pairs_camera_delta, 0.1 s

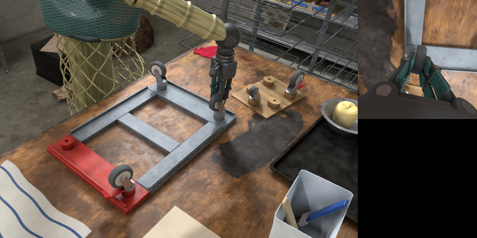R 150 -92 1284, -4 78 63, -62 -51 60, 21. Base. Camera 876, 4 -77 -63

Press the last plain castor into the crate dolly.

position x=+0 y=+8 z=+8 rotation rx=+0.5 ry=-0.1 rz=+0.1 grip=-21 | base forward=+0 left=+0 turn_left=+0.0
